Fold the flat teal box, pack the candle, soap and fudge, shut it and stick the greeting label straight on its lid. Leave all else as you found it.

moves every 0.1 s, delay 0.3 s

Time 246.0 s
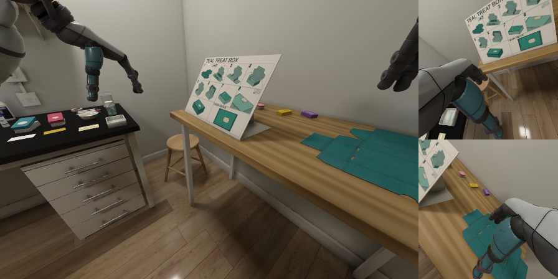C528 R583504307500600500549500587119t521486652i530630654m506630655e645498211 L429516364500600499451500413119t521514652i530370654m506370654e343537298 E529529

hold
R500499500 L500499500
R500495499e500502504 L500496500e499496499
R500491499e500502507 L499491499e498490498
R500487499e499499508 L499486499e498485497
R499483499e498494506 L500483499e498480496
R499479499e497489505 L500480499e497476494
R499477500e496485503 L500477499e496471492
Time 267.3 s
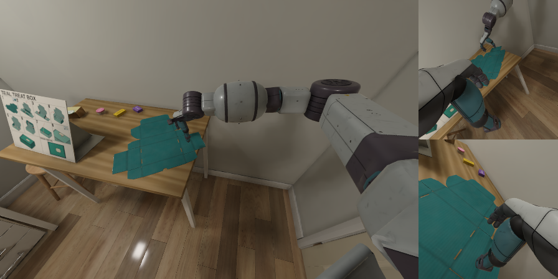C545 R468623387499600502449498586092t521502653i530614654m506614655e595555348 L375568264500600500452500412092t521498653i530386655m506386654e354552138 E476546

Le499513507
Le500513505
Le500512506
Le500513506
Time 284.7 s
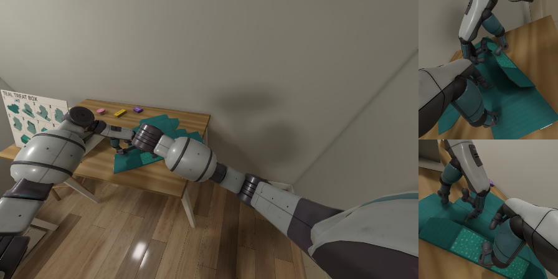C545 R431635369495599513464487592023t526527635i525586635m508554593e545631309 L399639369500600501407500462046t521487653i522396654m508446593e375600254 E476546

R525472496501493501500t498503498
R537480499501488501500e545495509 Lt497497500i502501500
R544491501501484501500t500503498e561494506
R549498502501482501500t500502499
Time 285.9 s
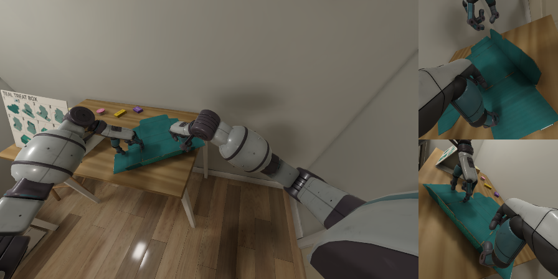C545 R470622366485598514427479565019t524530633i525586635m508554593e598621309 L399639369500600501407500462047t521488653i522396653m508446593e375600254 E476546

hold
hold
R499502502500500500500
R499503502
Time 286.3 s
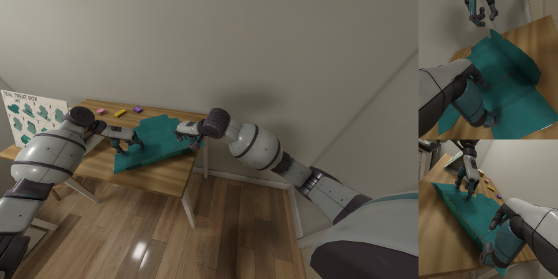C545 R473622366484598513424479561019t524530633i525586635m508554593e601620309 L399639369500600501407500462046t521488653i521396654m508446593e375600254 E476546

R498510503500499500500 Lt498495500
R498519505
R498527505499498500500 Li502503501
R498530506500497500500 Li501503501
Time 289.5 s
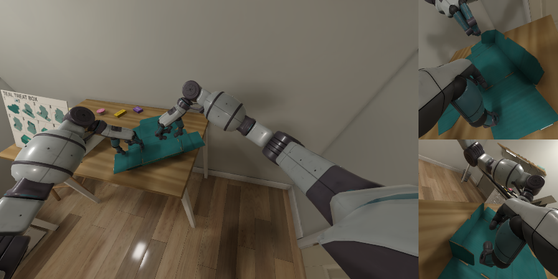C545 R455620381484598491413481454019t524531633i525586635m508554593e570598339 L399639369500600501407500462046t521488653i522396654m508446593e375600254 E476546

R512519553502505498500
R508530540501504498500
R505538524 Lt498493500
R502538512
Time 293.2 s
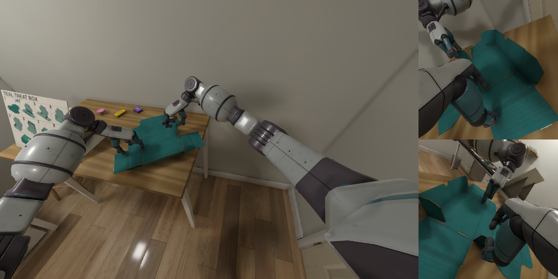C545 R451628406487599495408487463010t524540628i525586635m508554593e555592343 L399639369499600501407500462046t521487653i521395654m508446593e375600254 E476546

R480508494t501492505
R481512494t500491504 Li502506501
R483515495t500491504
R485515496
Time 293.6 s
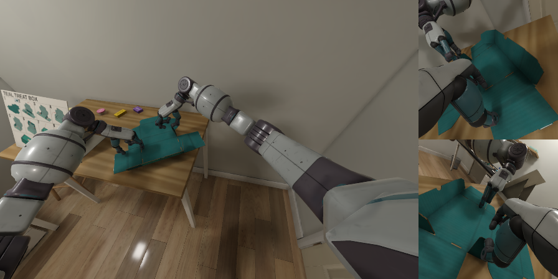C545 R443629402487599495408487463016t525534633i525586635m508554593e551592344 L399639369500600501407500462046t521487652i521395654m508446593e375600254 E476546

R488517497t500497500
R490518498t500499499 Lt499493500
R493510499
R497496501t500501499 Li502505500
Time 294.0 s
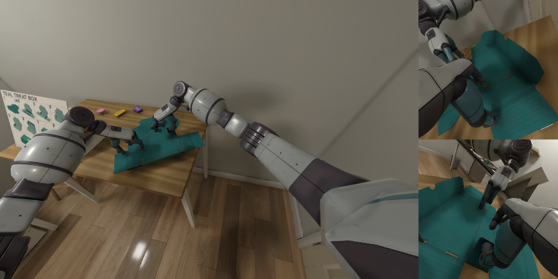C545 R438633400487599495408486463022t524527636i525586635m508554593e547594342 L399639369500600501407501463044t520486652i521396654m508446593e375600254 E476546

R503480502t500502498 Lt499495501
R507471503t500503498
R519474505t500502499 Lt499496501
R535484509e531495504
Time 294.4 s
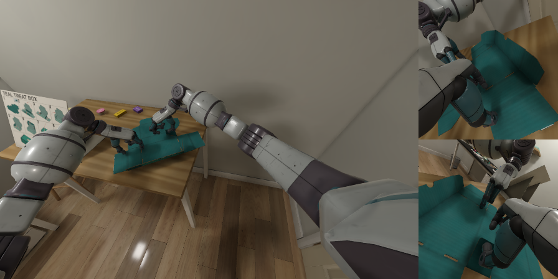C545 R437632399487599495408486463022t524528634i525586635m508554593e547594342 L399639369500600501407501463043t520485652i521397654m508446593e375600254 E476546

R550496513e541499501 Lt499497500
R557502514e544501498
R558505515e542502495 Lt499498500i502504501
R557506515e540500495
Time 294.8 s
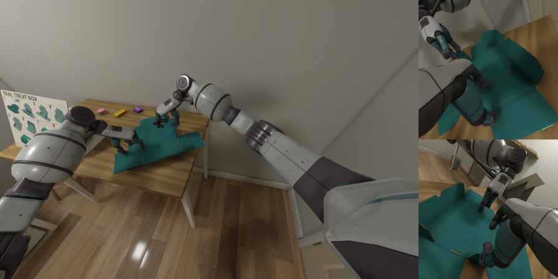C545 R450623402487599496408487463020t524530633i525586635m508554593e558592344 L399639369499600501407500463043t520485653i521397654m508446593e375600254 E476546

R551512513
R542521511 Lt498499500
R528529508
R514534506
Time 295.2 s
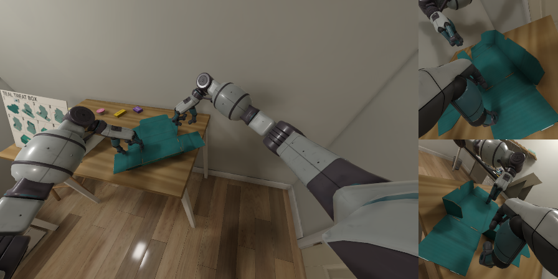C545 R473625406487599496408486463020t524530633i525586635m508554593e575592341 L399639369500600501407500463043t520485653i521397654m508446593e375600254 E476546

R504533503 Lt498499500i501503500
R500530502 Lt498500500i501502500
R499523502
R498520502
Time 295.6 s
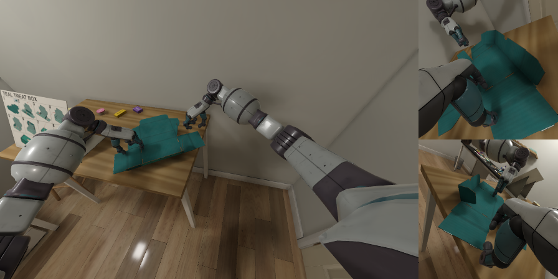C545 R481636408487599495408486463020t524530633i525586635m508554593e578596338 L399639369500600501407500463043t520485653i521397654m508446593e375600254 E476546

R497515501
R495509500 Lt498501500i502501501
R492509499
R491509499t500500502
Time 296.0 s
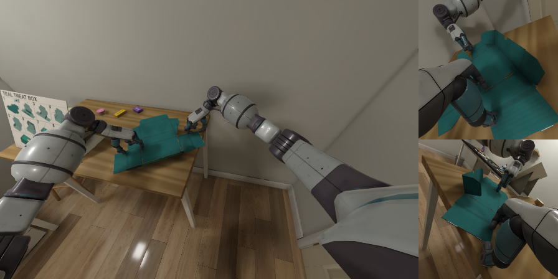C545 R481642408487599495408486463020t524530632i525586635m508554593e577598338 L399639369500600501407500463044t520486653i521397654m508446593e375600254 E476546

R490508499
R489509498499500501500 Li502500501
R489509497t499502501
Lt498501500i502499500
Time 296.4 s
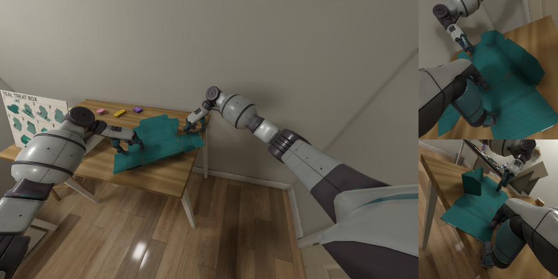C545 R480642408488599496408487463021t525529633i525586635m508554593e576598338 L399639369500600502407501463044t520486652i521398654m508446593e375600254 E476546

Rt499504500 Li502498500
Rt499505500
Rt499506499 Li503498501
Rt499507499 Li503498501
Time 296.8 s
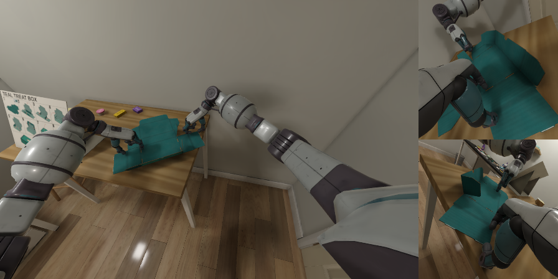C545 R479642408488599496408488463023t524527634i525586635m508554593e576598338 L399639369500600501407500462044t520487652i521398654m508446593e375600254 E476546

R492506499t499508499 Li503497501
R493502500t499509499
R493500500t499510498e501498501
R493500500t499511497 Li502497501
R493498500t499512496 Li502497501
R493495499t500513496
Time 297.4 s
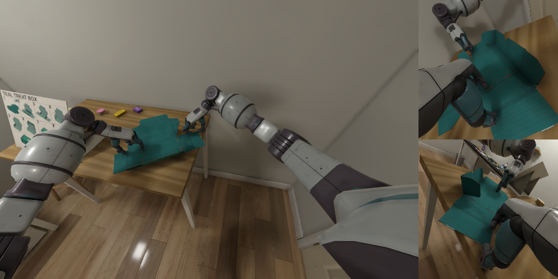C545 R479641407488599495408487463024t524526635i525586635m508554593e576598338 L399639369500600501407501462044t520486652i522397654m508446593e375600253 E476546

R492491499t500514495 Lt498503501
R490489499 Li502496501
R487487497
R483485496
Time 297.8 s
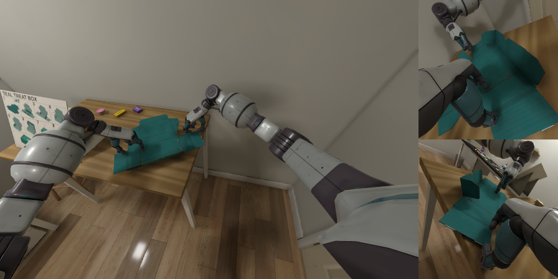C545 R479638407487599495408486463023t523527634i525586635m508554593e577597338 L399639369500600501407501462044t520486653i522398654m508446593e375600253 E476546

R480486494t501512497 Li501495500
R479490494t501511498 Li501494500
R484498496 Lt498504500
Rt501504502
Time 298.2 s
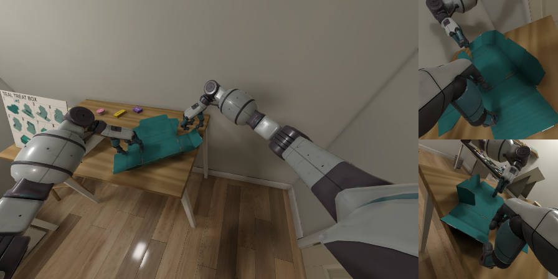C545 R476631406487599496408486463019t524531631i525586635m508554593e576595340 L399639369500600501407500462044t520486653i522398654m508446593e375600254 E476546

Rt501499503
Rt500496504 Lt498506499
Rt500494504
Rt500493504 Lt498506499
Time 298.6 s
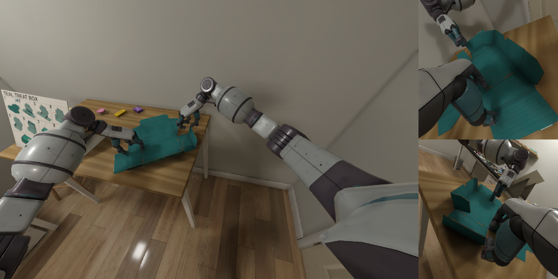C545 R473629405487599495408486463010t524540629i525586635m508554593e574595340 L399639369500600501407500463044t520485653i522396654m508446593e375600254 E476546

Rt500493505 Lt498506500
R498508501t501492505i500501500 Li501497500
R501508500500500502500t500490504i499504500
R504509498500500504500t500488505i498508502
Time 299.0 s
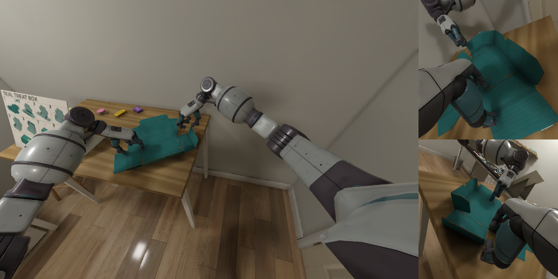C545 R473629405487599495408486463016t524534632i525586635m508554593e575594340 L399639369500600502407501463045t520486652i522396654m508446593e375600254 E476546

R507508497500501505500t500482510i498510508 Lt498505501
R508506497499501505500t497483513i497510513
R509502499500501505500t497491513i498506515
R508503499500500505500t499499509 Li501497501
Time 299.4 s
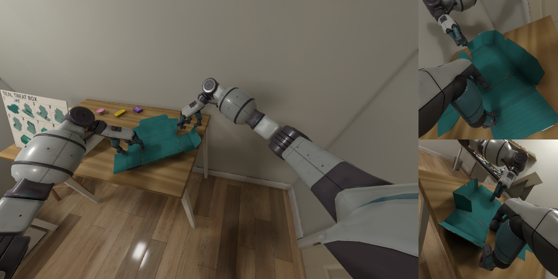C545 R475630403483599496409483463034t524519639i524594639m508554593e578597338 L399639369500600501407501463045t520486652i522396653m508446593e375600254 E476546

R508503499500500504500i499503505
R508503499499501504500t500501502i500502501
R508502499500501504500t500501500i500502500
R506504499500500506500
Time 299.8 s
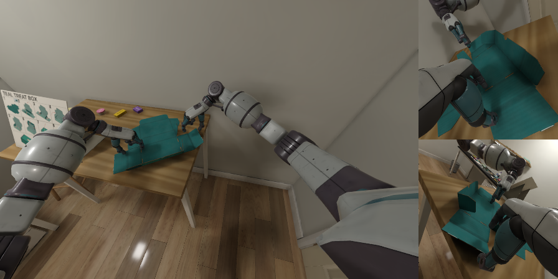C545 R478630402477597496410477464047t522511653i521602654m508554593e583599335 L399639369500600501407500463045t520486652i522396654m508446593e375600254 E476546

R502509499499501509500
R495512498498501512500 Lt498506500
R486509495497501510500 Li500496501
R479503493498500507500e493509496
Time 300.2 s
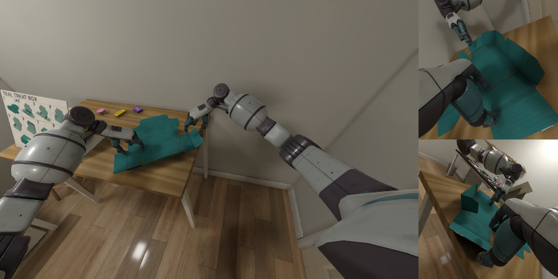C545 R481631401466594496412467465047t521512653i521604654m508554593e588603332 L399639369500600501407500463045t520486653i522396654m508446593e375600254 E476546

R475497493
R477494493500500500500 Li500496500
R480488495500500498500t500501500
R483484495501500497500
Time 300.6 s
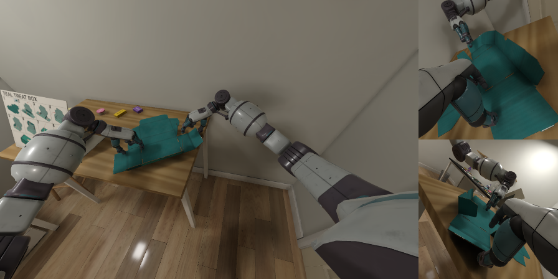C545 R473631397458591495415459466047t521511653i521604654m508554593e586607329 L399639369500600501407501463044t520486652i521397655m508446593e375600254 E476546

R484482496501500497500 Lt498506500i501496500
R483482496501500497500
R482483496 Li501495500
R480484495501500498500
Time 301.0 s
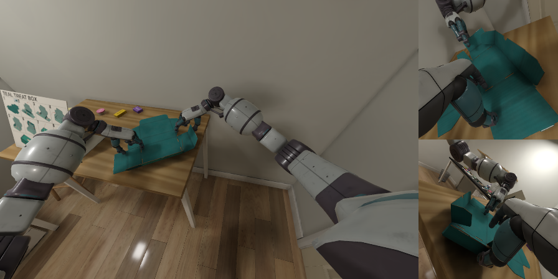C545 R467624395462592496414463465047t521511653i521604654m508554593e583605331 L399639369500600501407501463045t520486652i521397654m508446593e375600254 E476546

R479488493501500497500
R477490493501500497500t500502500
R476493493500500497500
R475496493500500497500
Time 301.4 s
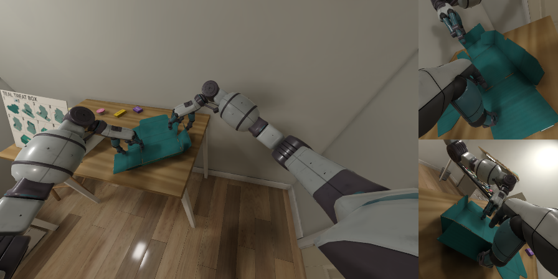C545 R460617392465593498413466465047t521511653i521604654m508554593e579602334 L399639369500600501407500463045t520486652i521397654m508446593e375600254 E476546

R474498493501500497500e486494506
R475500492501500497500 Lt497507500
R475503492501500497500
R474506492501500498500 Li500495500
